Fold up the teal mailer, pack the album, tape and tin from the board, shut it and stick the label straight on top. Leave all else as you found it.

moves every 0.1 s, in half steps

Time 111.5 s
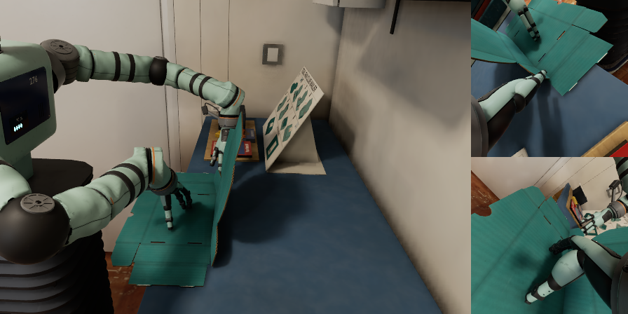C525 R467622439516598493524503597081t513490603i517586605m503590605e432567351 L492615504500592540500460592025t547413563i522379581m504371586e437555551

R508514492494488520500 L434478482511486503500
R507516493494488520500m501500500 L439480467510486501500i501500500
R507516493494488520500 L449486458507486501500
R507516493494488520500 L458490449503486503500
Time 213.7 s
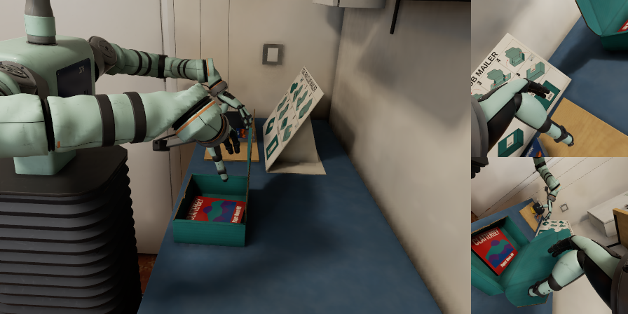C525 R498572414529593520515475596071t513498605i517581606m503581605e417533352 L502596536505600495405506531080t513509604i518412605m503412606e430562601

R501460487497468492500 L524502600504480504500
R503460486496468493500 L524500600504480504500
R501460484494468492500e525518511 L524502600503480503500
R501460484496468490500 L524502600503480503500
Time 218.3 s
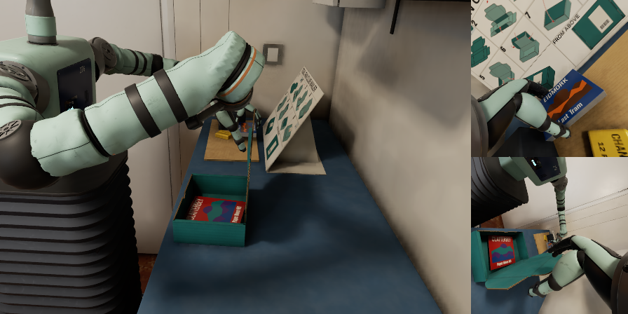C525 R499555407530591529464482591071t513498605i517581606m503581605e432545360 L515612582499600500400499501065t513501605i518423606m503422605e422562606

L496408499
L497404500
L497426500
L499464499
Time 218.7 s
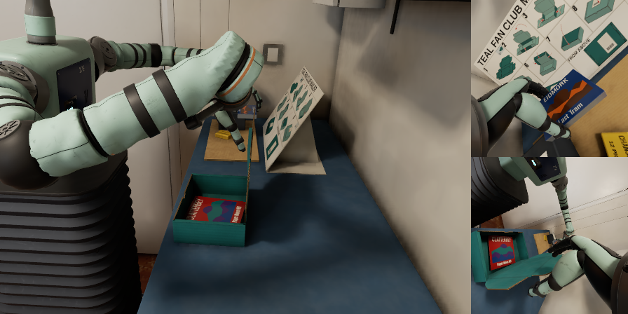C525 R499554407530591530464482591071t513498605i517581606m503581605e432545360 L514595582499600500400499501066t513501605i518423606m503422605e422552608

hold
hold
hold
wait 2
L496496501
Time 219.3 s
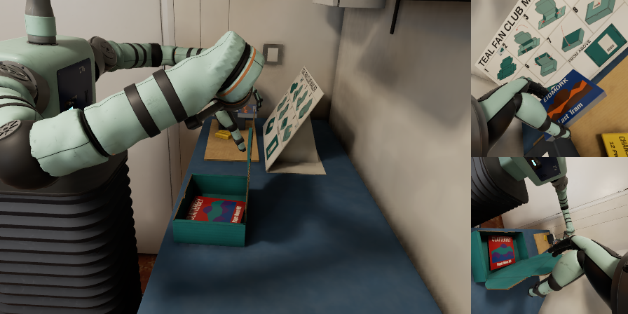C525 R499555407530591529464482591071t513498605i517581606m503581605e432545360 L514595581499600500400499501066t513501605i518423606m503422605e422552608

hold
hold
hold
L486496458500516500500
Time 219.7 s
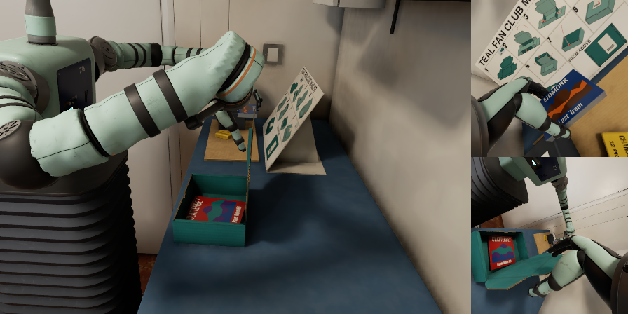C525 R499555407530591529464482591071t513498605i517581606m503581605e432545360 L514595581499600500400499503066t513501605i518423606m503422605e422552608

L475496415500532500500
L470496400499536499500
L470496397499538499500
L472496398499538501500
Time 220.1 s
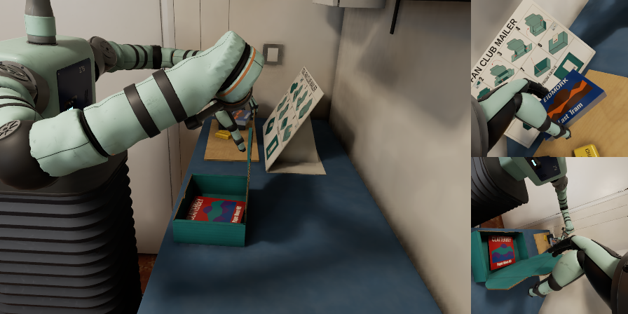C525 R499555407530591529464482591071t513498605i517581606m503581605e432545360 L508595559500600500405500530066t513501605i518423606m503422605e423554607

L470496400499538501500
L470496400500538500500
L470496400500538500500
L472496398499538501500
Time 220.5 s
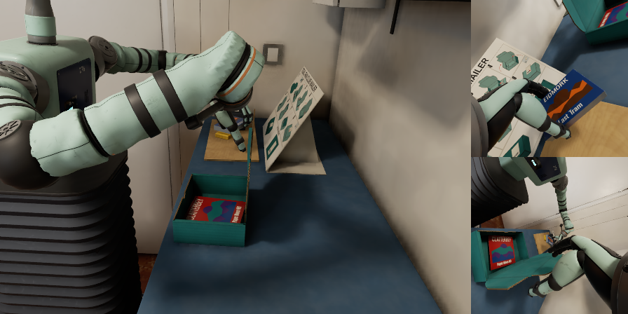C525 R499555407530591529464482591071t513498605i517581606m503581605e432545360 L502595537499600501417499556066t513501605i518423606m503422605e430558603

L470496400499538501500t499486501m501507500
L472496401497538500500
L472496401497538500500e547530453
L472496401499538501500e548528446
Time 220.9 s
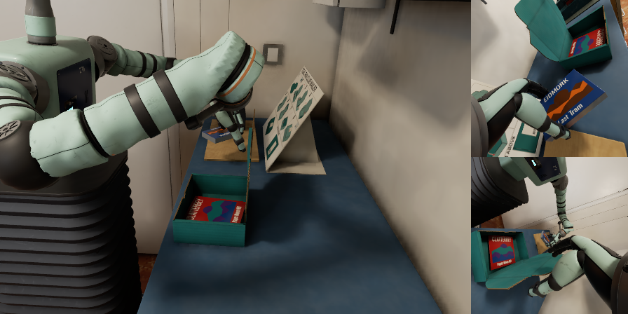C525 R499555407530591529464482591071t513498605i517581606m503581605e432545360 L496595515499600501436499577066t512502605i518423606m504423605e440563594

L472496401500538500500
L475496398499536499500
L477496395499534499500
L483496395500532500500
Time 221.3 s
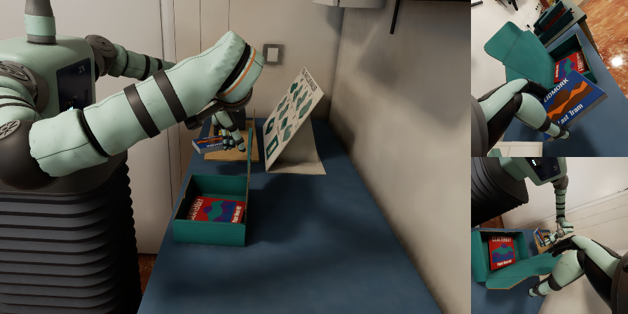C525 R499555407530591529464482591071t513498605i517581606m503581605e432545360 L491595492500600501459499591066t512502605i518424606m504423605e451566580

L489498395499532501500
L494498395497530500500
L499496394499526499500t501486502m500506500e535510400
L499496394499524499500
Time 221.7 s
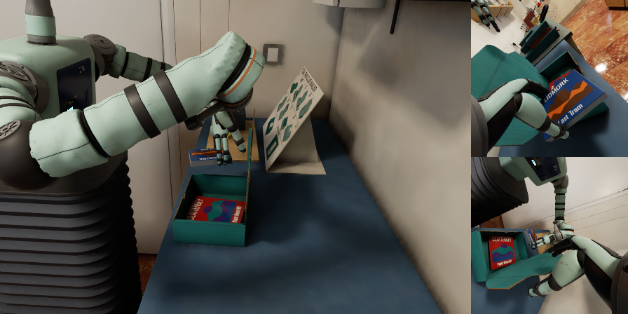C525 R499555407530591529464482591071t513498605i517581606m503581605e432545360 L491595468499600501481498598066t512502605i518424606m504423605e460568559

L500496395497524500500
L501498397499526499500
L501500397499526499500
L500510404499522499500
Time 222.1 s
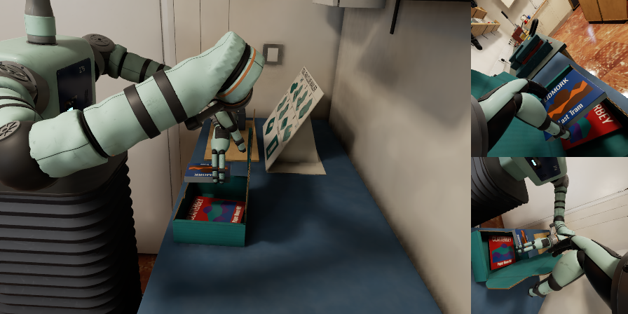C525 R499555407530591530464482591071t513498605i517581606m503581605e432545360 L491596445499600502500498600066t512502605i518423606m504423605e464566536

L499526417499520499500
L500550446497512497500
L500568480497504497500
L500576500
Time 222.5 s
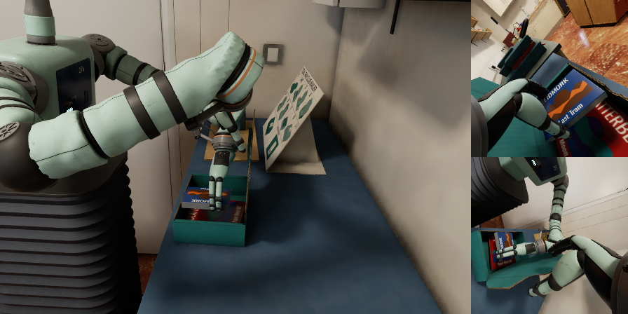C525 R499555407530591530464482591071t513498605i517581606m503581605e432545360 L491608435500600501509499600066t512502605i518423606m504423605e461569521

L499572504
L499552504
L499528501
L499512501500500500500t502486502m499506500
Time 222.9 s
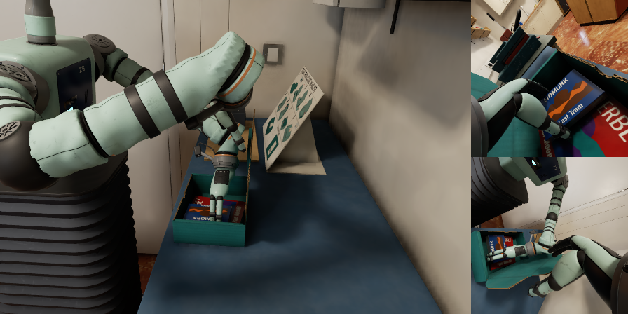C525 R499555407530591530464482591071t513498605i517581606m503581605e432545360 L491619435500600501508499600066t512502605i518423606m504423605e458575520

hold
hold
Lt501489502i500508501m500504500
Lt500496501i500503500m500502500
Lt499500500i500499500m500499500
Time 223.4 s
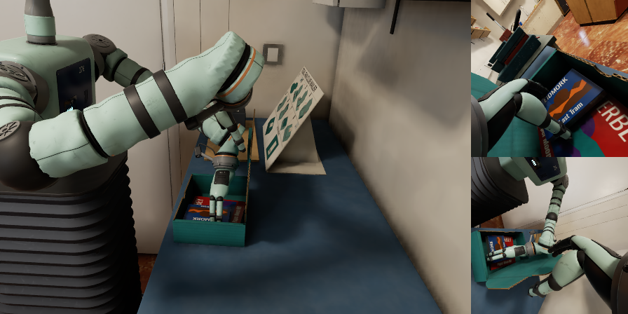C525 R499555407530591530464482591071t513498605i517581606m503581605e432545360 L491619435500600501509499600070t513504605i518422605m503422605e458575520

R497496503 Lt499500500i500499500m500499500
Lt500501500i500499500m500498500
Lt500501500i500498500m500498500
Lt500502499i500498500m500497500
Lm500498500
Li500498500m500498500
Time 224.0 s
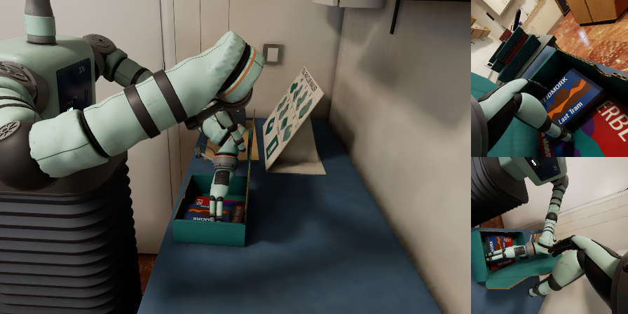C525 R499555407530591530464482591071t513498605i517581606m503581605e432545360 L491619435500600501508499600075t513506604i518419605m503418605e458575520

Li500496500m501496500
L497496503i500496500
hold
L497492503m500499500
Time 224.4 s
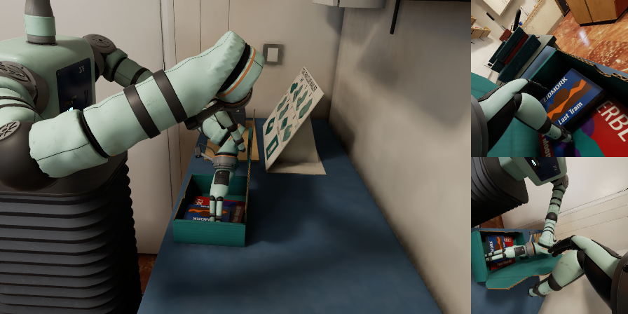C525 R499555407530591530464482591071t513498605i517581606m503581605e432545360 L491619435500600501508499600080t513507604i518415605m504415605e458575520

L497470503
L499442501
L499416501
L499404510
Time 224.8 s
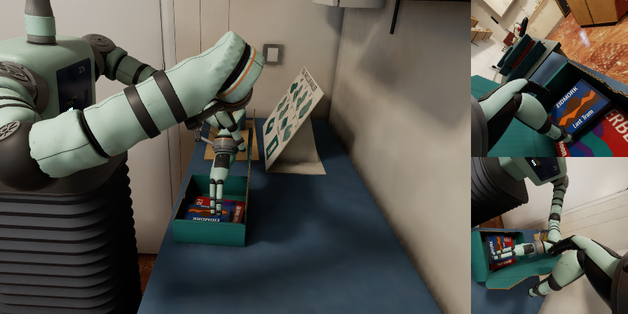C525 R499555407530591530464482591071t513498605i517581606m503581605e432545360 L491605435500600501509499600080t513507604i518415605m503415605e460570521

L497432548500504500500
L494468588499508501500
L496486609499510501500
L496488612501510501500
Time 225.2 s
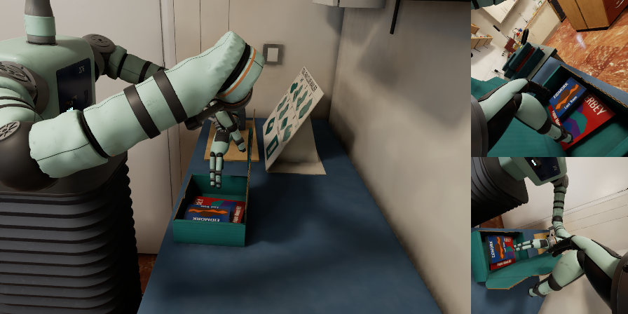C525 R499555407530591530464482591071t513498605i517581606m503581605e432545360 L491598453501600500514500599080t513507604i518415605m503415605e463569536

L496488609501510501500
L497490607501510501500
L497490607501510501500
L496490609500510503500
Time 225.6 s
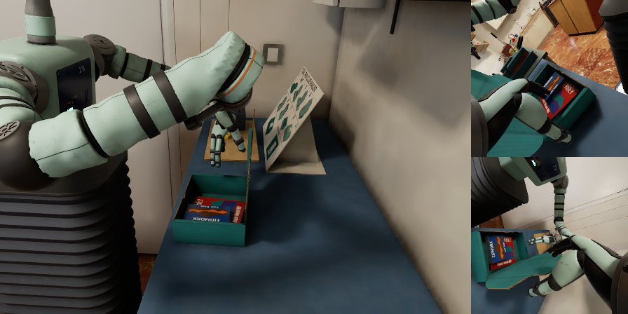C525 R499555407530591530464482591071t513498605i517581606m503581605e432545359 L491596476501600500521500598080t513507604i518415605m503415605e461569556

L497492610501510504500
L497492610501510501500
L499496609501510501500
L499498609501510501500
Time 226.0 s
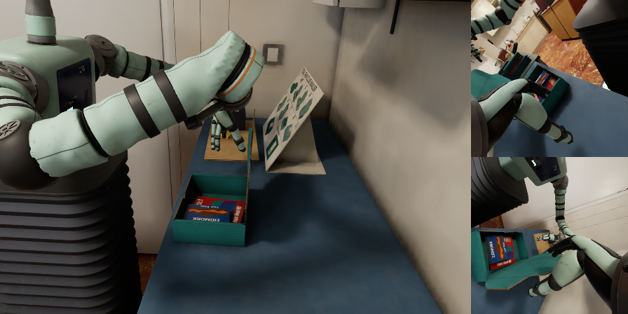C525 R499554407530591530464482591071t513498605i517581606m503581605e432545359 L491595500501600500528499596080t513507604i518415605m503415605e455567573

L501500609501512501500e466496557
L501504609501512501500
L501504609501510501500
L501504609501510501500
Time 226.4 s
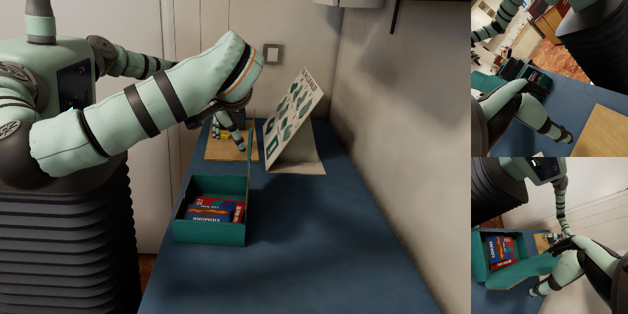C525 R499554407530591530464482591071t513498605i517581606m503581605e432545360 L491596523501600500535499594080t513507604i518415605m503415605e447566586

L501504609501510501500
L501504609501510501500
L501504609501510501500
L501504609501510501500
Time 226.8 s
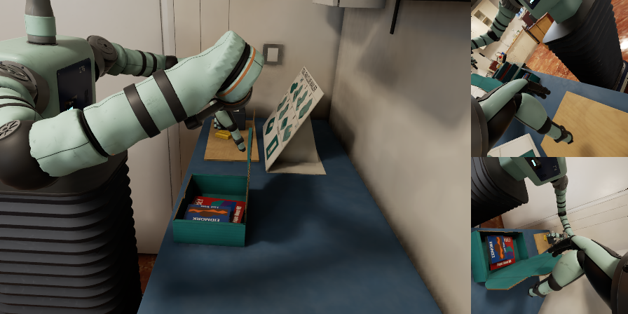C525 R499554407530591530464482591071t513498605i517581606m503581605e432545360 L492597546500600500542500591080t513507604i518415605m503415605e440562595

L501504609500512500500
L500504610500510500500
L500502610503510500500
L500502602503510500500
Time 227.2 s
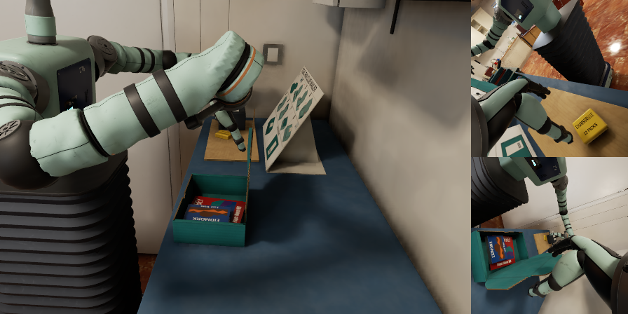C525 R499554407530591530464482591071t513498605i517581606m503581605e432545360 L493598570500600500549500587080t513507604i518415605m503415605e436557599

L499502561
L499500521
hold
hold
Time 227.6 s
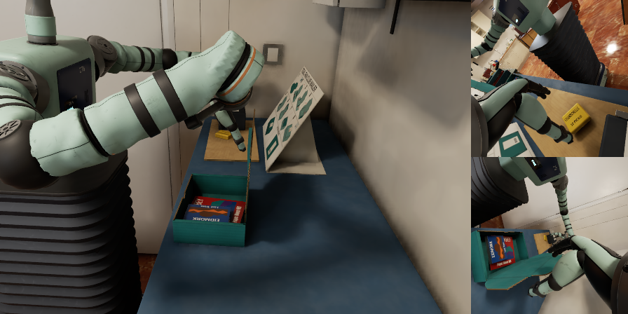C525 R499554407530591529464482591071t513498605i518581606m503581605e432545360 L493598575500600501551499586080t513507604i518415605m503415605e435556599

L496538504500506500500t499495501i500502500m500502500
L497578508500508500500t499493501i500508500m500505500
L499584507500506500500i500504500
L499570504501504499500t500496500i500503500m500505500
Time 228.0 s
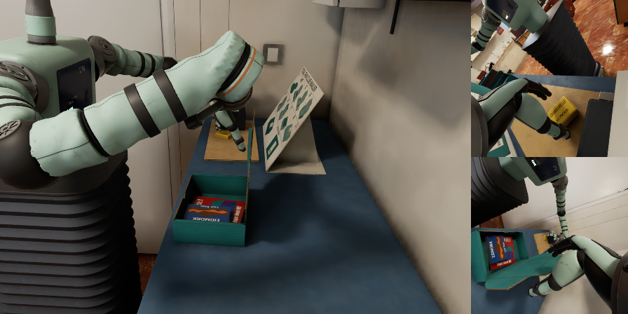C525 R499554407530591529464482591071t513498605i517581606m503581605e432545360 L493613576500600500555500584068t512501605i518421606m503419605e436563597

L497552500t500497500i500503500m500505500
L496534499t500501500i500499500m500500499
L496516499t500496500i500503500m500501500
Lt500499500i500501500m500502500
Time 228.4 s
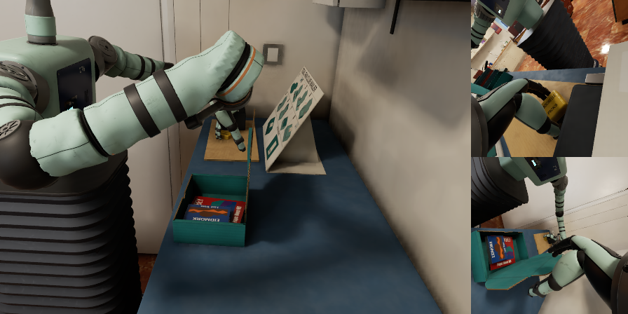C525 R499554407530591529464482591071t513498605i517581606m503581605e432545360 L493620576500600501555499584064t513498605i518422606m503421605e436568595

Lt500497500m500502500
Lt500490500i500506500m500505500
Lt500497499i500503499
Lt500494499i500508499m500508500
Lt500500499i500506500m500508500
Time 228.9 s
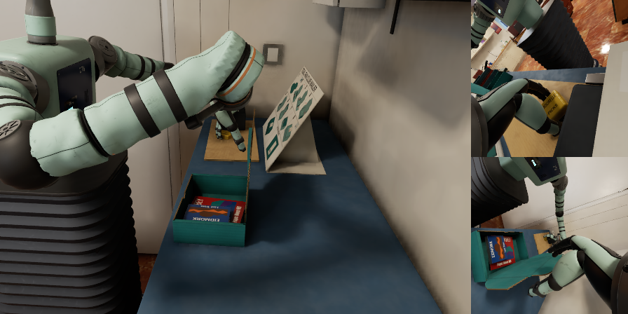C525 R499554407530591529464482591071t513498605i517581606m503581605e432545360 L493620576500600501555499584052t513492604i518428605m504427605e436568595

Lt500494500i500504500m500502500
Lt501487499i500507500m500503500
Lt501480498i500511499m500505499
Lt501483497i500511499m500506499
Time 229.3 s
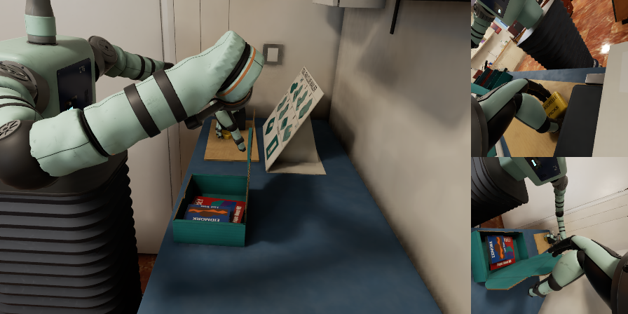C525 R499554407530591529464482591071t513498605i517581606m503581605e432545360 L493620576500600501555499584040t513485604i518433605m504432605e436568595

Lt501483497i499513498m500507499
Lm500507499
Le508490500
Le510474504
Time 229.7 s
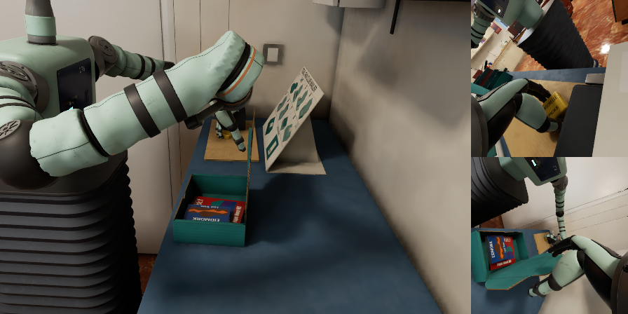C525 R499554407530591529464482591071t513498605i517581606m503581605e432545360 L493620576500600501555499584040t513486604i517433605m503433605e436567595

Le511466506
Le513462504
Le514462503
L497494500e513466501
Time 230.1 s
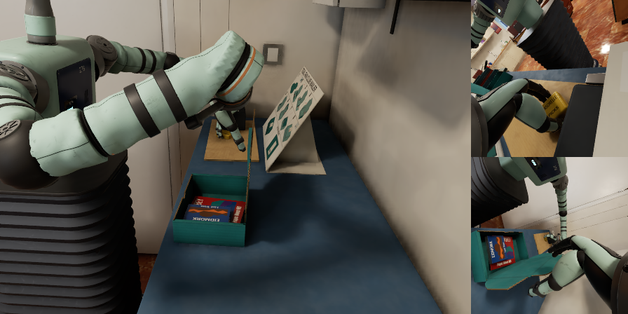C525 R499555407530591529464482591071t513498605i517581606m503581605e432545360 L493620576500600501555499584040t513486604i517433605m503433605e438559597

L497478500
L499456501
L497432500
L497416500
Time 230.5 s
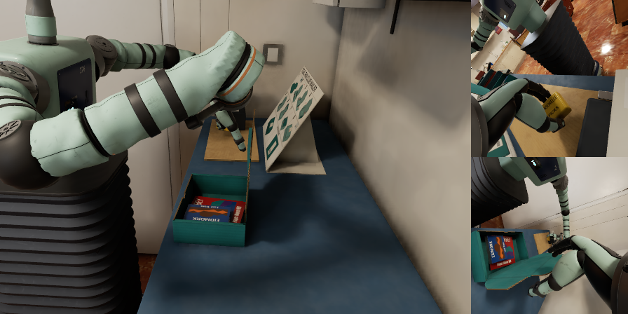C525 R499554407530591529464482591071t513498605i517581606m503581605e432545360 L493609577501600501555499584040t513486604i517433605m503433605e437552599

L497416497e499478504
L499422496e500526497
L499446499500500500500e501544493
L497478503
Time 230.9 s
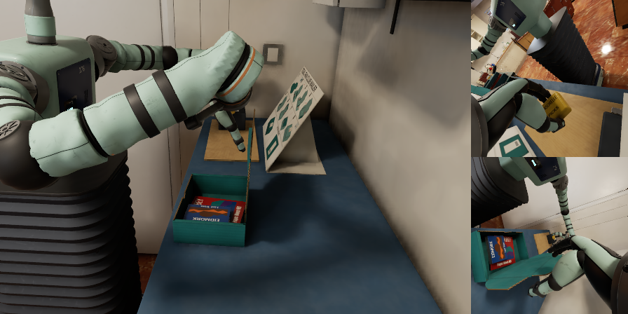C525 R499555407530591530464482591071t513498605i517581606m503581605e432545360 L493596576501600501555498584040t513486604i517433605m503433605e436553600

hold
hold
hold
hold
L497494458499494501500
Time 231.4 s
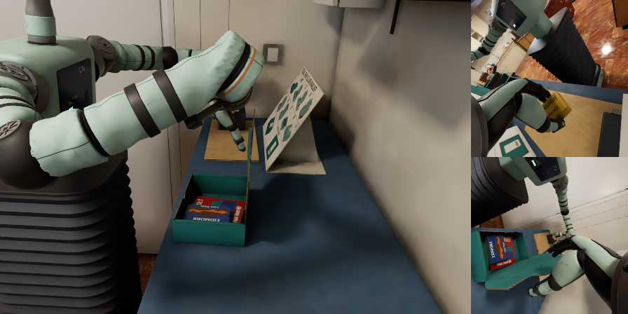C525 R499554407530591529464482591071t513498605i517581606m503581605e432545360 L493595575501600501554499584040t513486604i517433605m503433605e436554599

L496494414499490501500e508522489
L496494397500488500500e511528486
L494496395500488500500
L494496395500488500500
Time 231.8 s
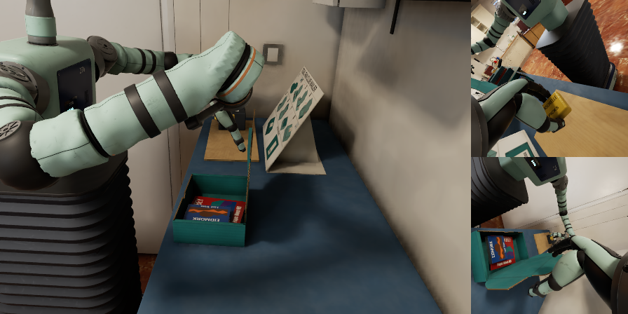C525 R499555407530591530464482591071t513498605i517581606m503581605e432545360 L492595553500600502547499588040t513486604i517433605m503433605e438558597

L494494395499486499500
L493496397497486500500
L494496398497488500500
L496496397499488499500
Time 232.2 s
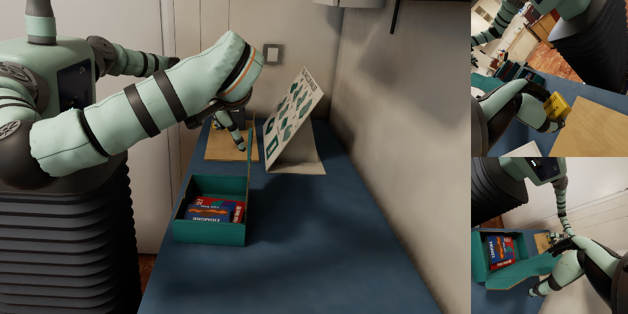C525 R499554407530591529464482591071t513498605i518581606m503581605e432545360 L491595531500600501538499592040t513486604i517433605m503433605e443562591

L496496397499486499500
L494496395499486499500
L494496395499488499500
L494496398499488499500e534520441
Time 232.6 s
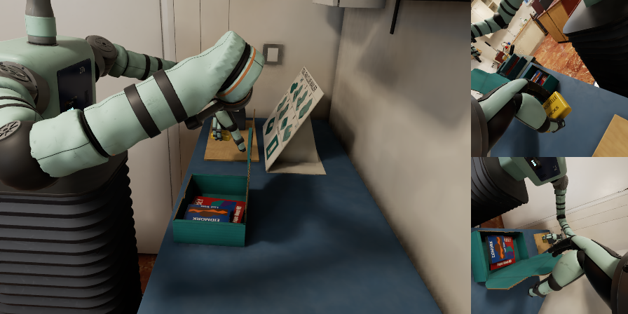C525 R499554407530591529464482591071t513498605i517581606m503581605e432545360 L491595508499600502529498596040t513486604i517433605m503433605e450565581

L494498398499488499500e533520436
L496496397499488499500t500483496i500512498e531514432
L496498397499486499500
L499498397499488499500
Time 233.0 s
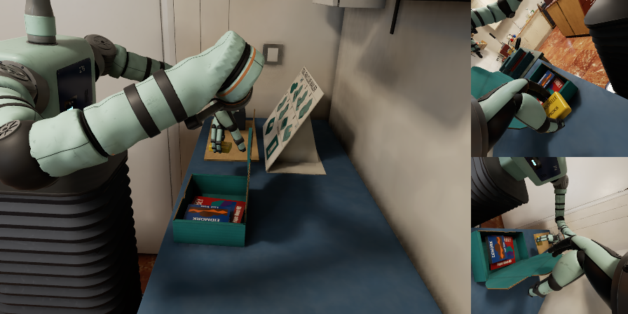C525 R499555407530591529464482591071t513498605i517581606m503581605e432544360 L490595485499600502520498598040t512486604i518434605m503433605e457568567

L499498397499488499500
L499498397499488499500
L499500400499488499500
L499516411497490497500
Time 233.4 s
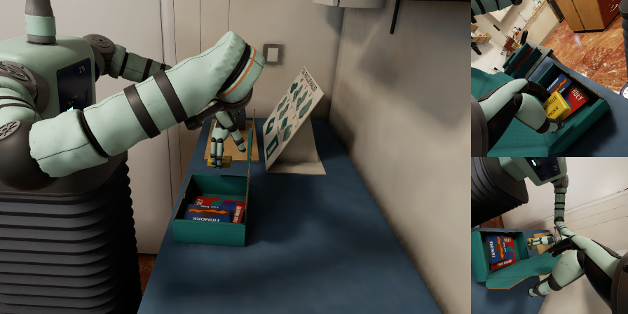C525 R499555407530591530464482591071t513498605i517581606m503581605e432545360 L491596463499600502512498599040t512486604i518434605m503433605e463567550

L497536426497492497500
L497554458499494499500
L499566484
L499572499
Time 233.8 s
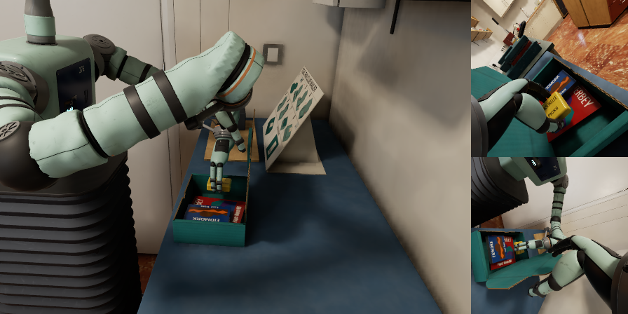C525 R499555407530591530464482591071t513498605i518581606m503581605e432545360 L491609454499600501509499600040t512486604i518434605m503433605e461573540

L497568503
L497548503
L497526500t502482497
L497510500
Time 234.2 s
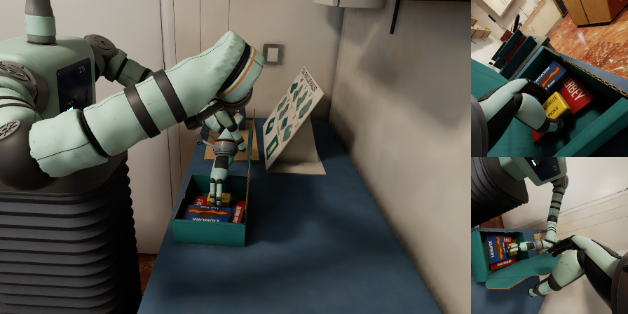C525 R499555407530591530464482591071t513498605i517581606m503581605e432545360 L490619454499600501509499600040t512486604i518434605m503433605e458579539

L497502503
hold
hold
R501506507 Lt502487498i500509499m500505499
R504514510 L500494503t501495500i500503500m500502500
